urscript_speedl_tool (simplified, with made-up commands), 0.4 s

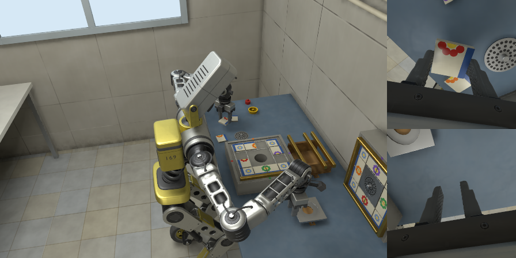R 300 999 765, 0 100 0, 11 0 -99, 28. L 101 1087 1487, 0 100 1, 74 1 -67, 55. Base. Camera 1161, -5 61 79, 100 8 0

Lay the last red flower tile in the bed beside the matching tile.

right: speedl(in_tool([0.000, 0.000, 0.000, 0.00, 0.00, 0.00]), a=5)
right: rq_move(190)
left: speedl(in_tool([-0.023, 0.096, -0.034, 0.00, -0.01, 0.70]), a=5)
left: rq_move(150)
set_base([0.000, 0.000, 0.000])
